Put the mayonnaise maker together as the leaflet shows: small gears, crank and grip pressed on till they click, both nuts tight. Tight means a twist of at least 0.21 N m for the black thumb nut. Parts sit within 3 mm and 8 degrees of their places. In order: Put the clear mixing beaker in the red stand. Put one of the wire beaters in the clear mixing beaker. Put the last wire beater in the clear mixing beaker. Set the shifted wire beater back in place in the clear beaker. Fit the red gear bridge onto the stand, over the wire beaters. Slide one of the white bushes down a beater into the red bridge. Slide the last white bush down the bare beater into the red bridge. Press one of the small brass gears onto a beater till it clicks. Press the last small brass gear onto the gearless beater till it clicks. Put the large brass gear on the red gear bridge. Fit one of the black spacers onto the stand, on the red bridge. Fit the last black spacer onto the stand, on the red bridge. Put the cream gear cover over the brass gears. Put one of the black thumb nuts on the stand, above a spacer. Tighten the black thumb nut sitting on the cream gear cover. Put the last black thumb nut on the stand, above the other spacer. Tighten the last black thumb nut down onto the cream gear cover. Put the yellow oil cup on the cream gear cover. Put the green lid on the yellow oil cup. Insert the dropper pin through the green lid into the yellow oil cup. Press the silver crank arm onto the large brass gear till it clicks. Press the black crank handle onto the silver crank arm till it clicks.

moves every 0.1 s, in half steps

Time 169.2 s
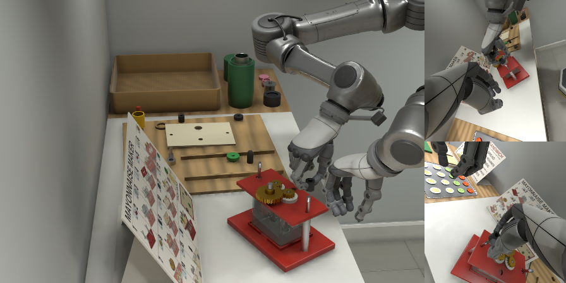C528 R550679532498600500418498443005t517536622i519566623m507548568r489546561e537632630 L563666491500600500560500420014t516465634i525434635m506434635r489434631e659638460

R503522504
hold
R501500503
hold
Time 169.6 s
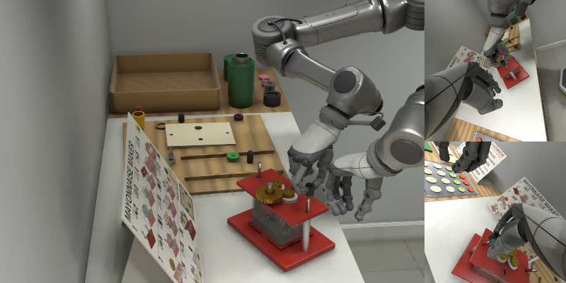C528 R550682532498600499418497443005t517536622i519566623m507548568r489546561e538634631 L563665491500600499560500420014t516465634i525434635m506434635r489434631e659638460

hold
hold
R500498504
hold
hold
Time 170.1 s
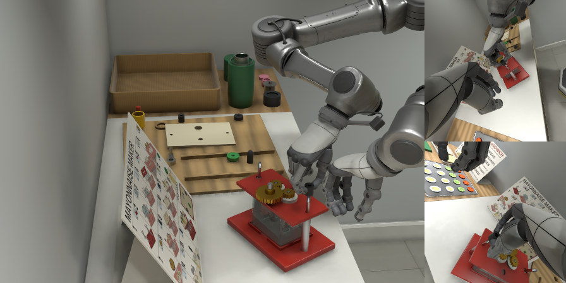C528 R549682533498600499418497443005t517536622i519566623m507548568r489546561e538634631 L563665491500600500560500420014t516465634i525434635m506434635r489434631e659638460

hold
R503500504
R504504505502500501500
R504508505
R504508502501500503500
